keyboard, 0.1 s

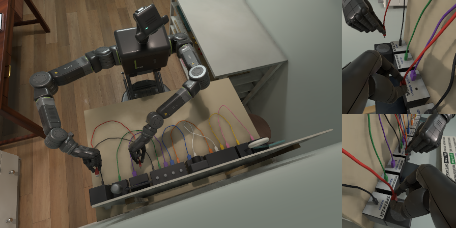R -299 898 133, 24 63 -74, 96 -3 29, 4, tips 16 33 125, 16 59 127, 7 45 62, -10 43 56, -22 42 51. L -103 916 175, 16 63 -76, 96 7 27, 0, tips 15 -36 125, 16 -58 126, 6 -45 62, -10 -43 56, -22 -42 51. Base. Camera 997, 5 90 43, 100 -6 0

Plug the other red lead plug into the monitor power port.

R> x4 L> a1 f4 s1 x1
